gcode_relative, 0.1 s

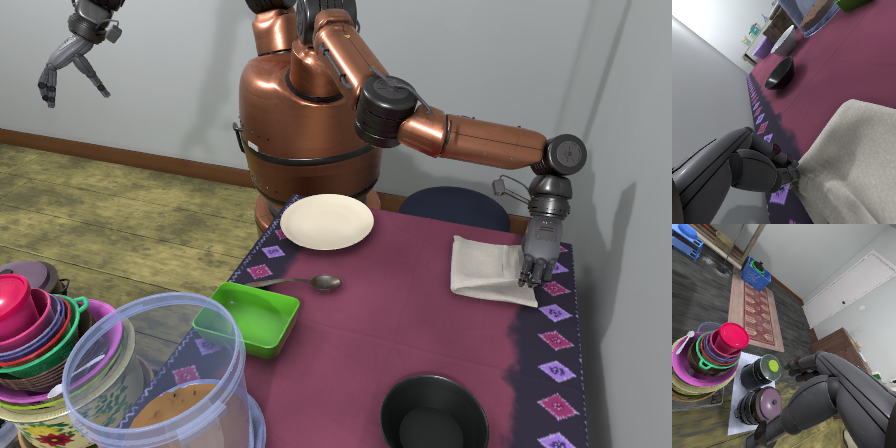R 538 109 272, 0 0 -100, 100 0 0, 81, tips 13 -10 103, 18 89 104, 3 90 105, -11 90 102. L -82 732 41, 3 3 -100, -68 -73 -4, 0, tips 13 -34 105, 18 -42 106, 3 -39 105, -11 -38 102. Camera 465 1132 617, -34 -73 -60, -90 44 -2

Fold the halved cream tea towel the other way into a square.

T2 G91 G1 X0.9 Y4.1 Z-4.8 A0.0 B0.0 C0.0 S0.4
